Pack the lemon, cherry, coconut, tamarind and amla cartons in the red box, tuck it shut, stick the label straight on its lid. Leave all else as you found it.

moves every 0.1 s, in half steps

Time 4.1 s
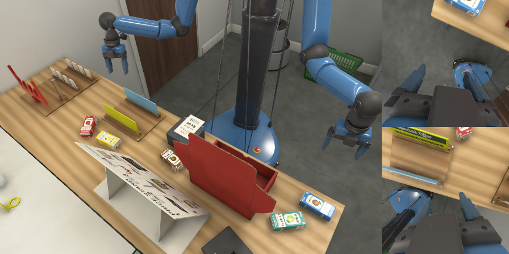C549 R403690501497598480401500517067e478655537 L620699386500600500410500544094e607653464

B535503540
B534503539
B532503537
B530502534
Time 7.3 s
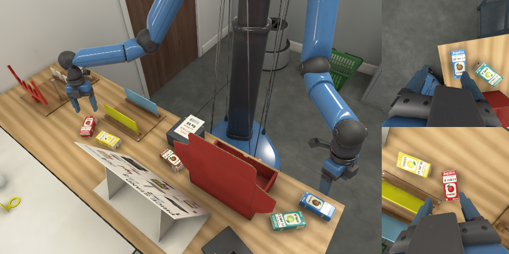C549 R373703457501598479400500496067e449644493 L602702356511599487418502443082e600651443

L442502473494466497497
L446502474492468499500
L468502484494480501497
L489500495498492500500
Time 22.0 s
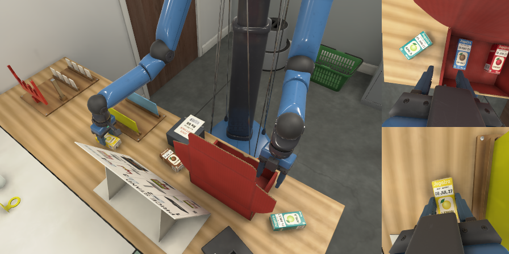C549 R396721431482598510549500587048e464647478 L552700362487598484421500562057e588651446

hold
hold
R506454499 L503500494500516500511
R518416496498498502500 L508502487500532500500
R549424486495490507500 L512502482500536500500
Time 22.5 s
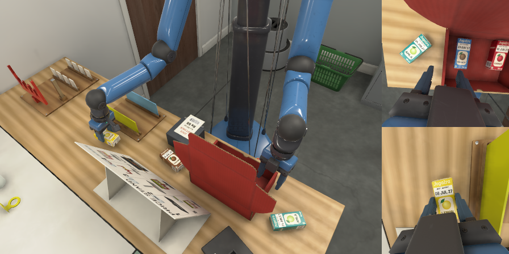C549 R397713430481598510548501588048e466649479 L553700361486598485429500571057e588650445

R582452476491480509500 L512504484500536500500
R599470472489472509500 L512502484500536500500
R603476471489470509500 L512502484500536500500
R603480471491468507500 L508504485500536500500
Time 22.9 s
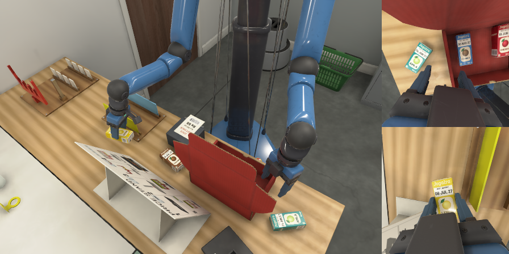C549 R417705424474596498531510595048e481656488 L556701357482598490451500587068e589648440

R603482471493466505500 L508502485500536500500
R605482471495466505500 L510502485500536500500
R605480471495466505500 L510502485500534500500
R605480471494464503500 L507502491500520500500
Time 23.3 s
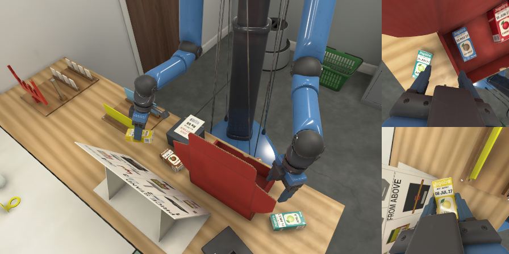C549 R439701418471595487505516599048e491658497 L557702354480598496476500597068e589645434

R605480471494462503500
R605480471496462502500
R605480471496462500500 L500498502498500500500
R605482469496462500500
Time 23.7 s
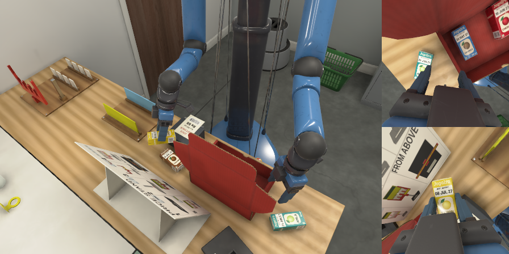C549 R462697412475594476477519596048e495659502 L558702353480598496479500598068e589644434

R605482467496462502500
R604486465496464502500
R606488459498464500500
R603492453502464500500
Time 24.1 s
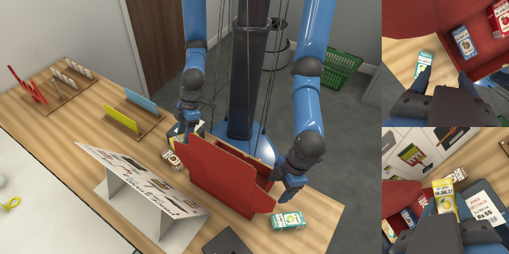C549 R485694404481593468452520585048e497659500 L558702353480598495479500598068e589645434

R598498446504466500500
R591506438506470501500
R586510433508474503500
R580514428512476503500
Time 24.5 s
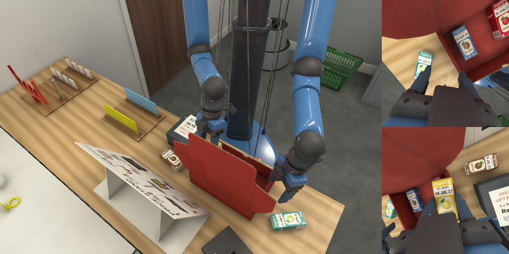C549 R505695391487594469433515573048e500656486 L558702353480598495479500598068e589645434

R574516426519478504500
R571514425523478505500
R566508429523480505500
R541500459512488503500
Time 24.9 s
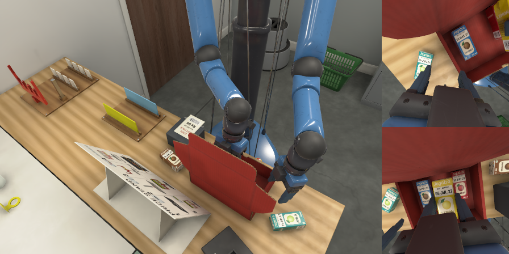C549 R520699374487598482422501563048e508646462 L558702353480598495479500598068e589645434

hold
R498498502500500500500
L498496502
hold
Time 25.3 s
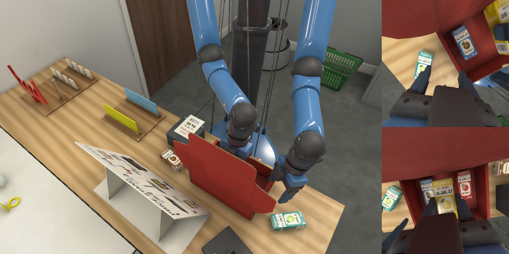C549 R522698373487598484421500561048e510644460 L558702353480598495479500598068e589644434

R500506500
R502536500
R502566502498500498500
R500576502
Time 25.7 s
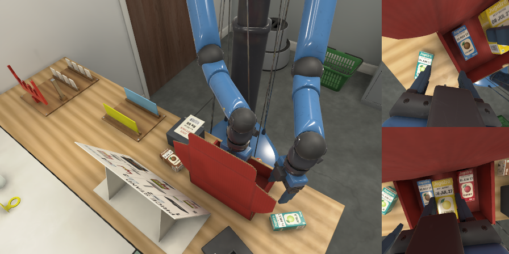C549 R522706373487598483421500561048e509644460 L558702353480598495479500598068e589644434

R500572502
R500560502500500500500
R500546500500500500509
R500524500
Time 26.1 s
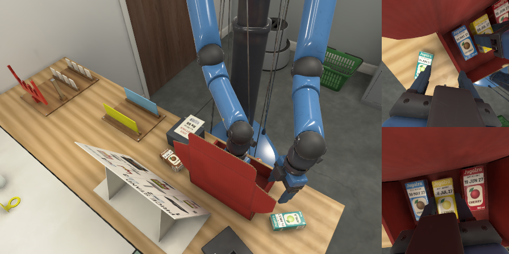C549 R522720373488598483421501561048e510643458 L558702353480598495479500598068e589644434

hold
hold
hold
hold
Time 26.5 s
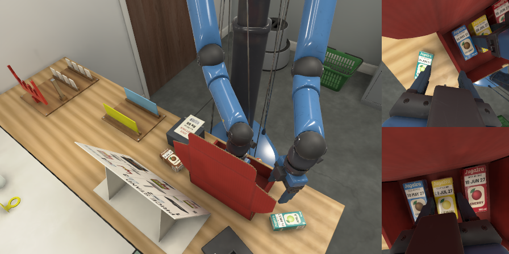C549 R522721373488598483421501561057e510643458 L558702353480598495479500598068e589644434

R500456500
R498416502500498500511
R485418512500490500500
R471444524500482500500
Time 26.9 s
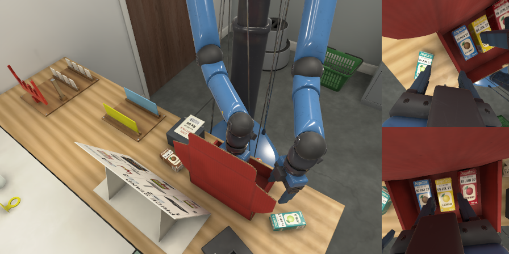C549 R521708374488598482419501559057e508646462 L558702353480598495479500598068e589644434

R458466535502472500500
R451480540502466502500
R447486541500466502500
R447486541500466500500
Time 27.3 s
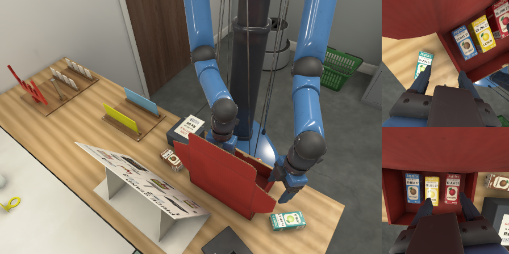C549 R511702382492598480408500538068e503652472 L558702353480598495479500598068e589644434

R445486541500464500500
R445488541500464500500
R440490538500466500500
R436492536502466502500
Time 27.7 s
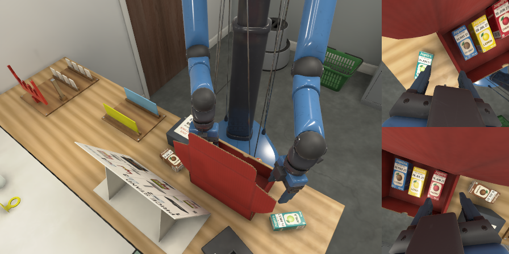C549 R498700391498598479401501512068e498655482 L558702353480598495479500598068e589644434

R437494532502464502500
R441496527500464500500
R442498523500464500500
R442498521500464502500
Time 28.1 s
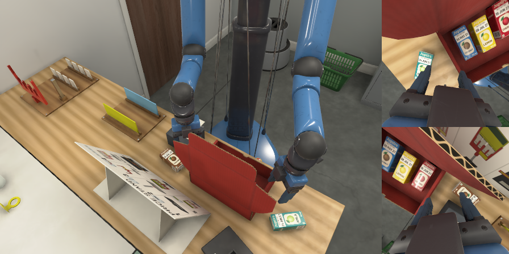C549 R485699397504598480401501485068e494657487 L558702353480598495479500598068e589644434

R440498519500466502500
R440500519500466500500
R438500518500464500500
R436502518500464502500
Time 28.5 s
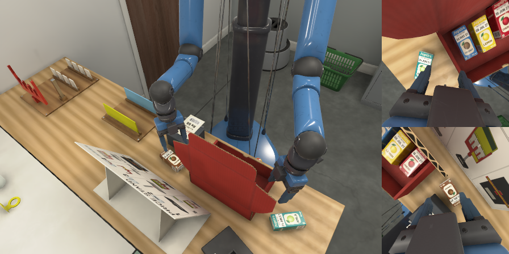C549 R472699401510598481409501459068e490656487 L558702353480598495479500598068e589644434

R434502518500464502500
R434502518500464500500
R434502518500466500500
R433502516500466500500
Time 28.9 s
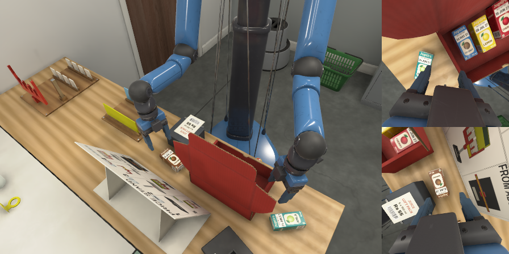C549 R457699405514598484423501436068e485655485 L558702353480598495479500598068e589644434

R434502518500464502500
R437502516500466502500
R463502511500480500500
R488500503
